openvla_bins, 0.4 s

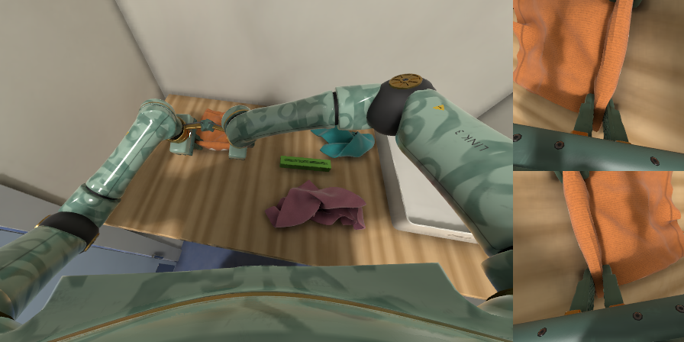R -65 -82 618, -15 9 99, 9 -99 10, 13. L -197 -92 625, 15 12 98, -9 99 -11, 14. Base. Camera 514, 0 -50 -86

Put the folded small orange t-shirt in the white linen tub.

128 126 128 132 128 128 24 128 126 128 131 127 128 25 128 128 128
